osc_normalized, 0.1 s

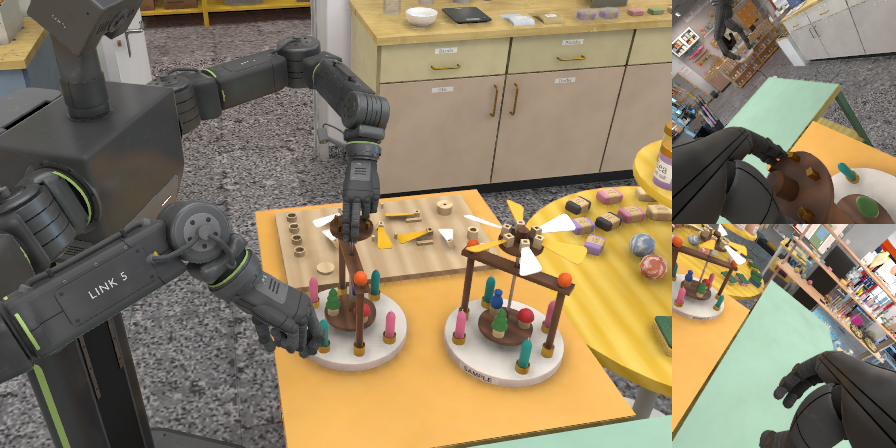R 454 -251 334, 0 0 -100, 99 17 0, 30, tips 12 18 104, 20 61 105, 6 60 105, -8 34 55, -18 33 50. L 441 143 261, -1 -2 -100, -17 98 -2, 71, tips 13 1 105, 20 -83 106, 5 -83 106, -8 -36 47, -18 -35 43. Base. Camera 668 -802 909, -22 80 -56, 97 26 -1

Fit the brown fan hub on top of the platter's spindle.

[0.000, 0.000, 0.000, 0.000, 0.000, 0.000, 0.26, 0.000, 0.000, 0.000, 0.000, 0.000, 0.000, 0.000, 0.000, 0.000, 0.000, 0.000, 0.000, 0.000, 0.000, 0.000, 0.000, 0.000, -0.014, 0.000, 0.000, 0.000, -0.40, 0.000, 0.000, 0.000, 0.000, 0.000, 0.000, 0.000, 0.000, 0.000, 0.000, 0.000, 0.000, 0.000, 0.000, 0.000, 0.000, 0.000, 0.000]
